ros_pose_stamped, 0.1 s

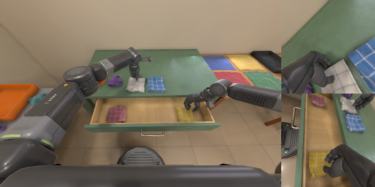R 373 -327 852, -22 -22 -95, 55 78 -31, 14, tips 15 32 124, 21 61 125, 4 61 125, -13 62 122, -28 63 109. L 629 26 890, -26 0 -97, -97 -2 26, 35, tips 15 -22 125, 21 -71 126, 4 -72 125, -12 -73 121, -28 -74 109. Base. Head 0 52. Camera 75 -3 1417, 60 0 -80, 0 -100 0
right_pose: {position: {x: 0.3729, y: -0.3272, z: 0.8523}, orientation: {x: -0.303, y: -0.940, z: 0.139, w: 0.073}}
right_gripper: {position: 0.0140}
right_thumb: {thumb_x: 0.0151, thumb_y: 0.0324, thumb_z: 0.1245}
right_index: {index_x: 0.0207, index_y: 0.0615, index_z: 0.1254}
right_middle: {middle_x: 0.0041, middle_y: 0.0613, middle_z: 0.1252}
right_ring: {ring_x: -0.0128, ring_y: 0.0621, ring_z: 0.1218}
right_little: {little_x: -0.0279, little_y: 0.0634, little_z: 0.1088}
left_pose: {position: {x: 0.6285, y: 0.0265, z: 0.8901}, orientation: {x: 0.708, y: -0.694, z: -0.092, w: 0.092}}
left_gripper: {position: 0.0347}
left_thumb: {thumb_x: 0.0148, thumb_y: -0.0219, thumb_z: 0.1248}
left_index: {index_x: 0.0211, index_y: -0.0715, index_z: 0.1255}
left_middle: {middle_x: 0.0041, middle_y: -0.0716, middle_z: 0.1254}
left_ring: {ring_x: -0.0125, ring_y: -0.0726, ring_z: 0.1214}
left_little: {little_x: -0.0276, little_y: -0.0744, little_z: 0.1093}
base: {forward: 0.0000, left: 0.0000, turn_left: 0.000}
head: {pan: -0.001, tilt: 0.907}

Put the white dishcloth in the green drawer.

right_pose: {position: {x: 0.3728, y: -0.3272, z: 0.8521}, orientation: {x: -0.304, y: -0.940, z: 0.139, w: 0.073}}
right_gripper: {position: 0.0142}
right_thumb: {thumb_x: 0.0150, thumb_y: 0.0324, thumb_z: 0.1245}
right_index: {index_x: 0.0207, index_y: 0.0613, index_z: 0.1253}
right_middle: {middle_x: 0.0045, middle_y: 0.0615, middle_z: 0.1252}
right_little: {little_x: -0.0280, little_y: 0.0634, little_z: 0.1088}
left_pose: {position: {x: 0.6308, y: 0.0264, z: 0.8896}, orientation: {x: 0.711, y: -0.697, z: -0.068, w: 0.068}}
left_gripper: {position: 0.0234}
left_thumb: {thumb_x: 0.0148, thumb_y: -0.0279, thumb_z: 0.1248}
left_index: {index_x: 0.0211, index_y: -0.0655, index_z: 0.1255}
left_middle: {middle_x: 0.0041, middle_y: -0.0666, middle_z: 0.1254}
left_ring: {ring_x: -0.0125, ring_y: -0.0676, ring_z: 0.1214}
left_little: {little_x: -0.0276, little_y: -0.0694, little_z: 0.1093}
base: {forward: 0.0001, left: -0.0002, turn_left: 0.000}
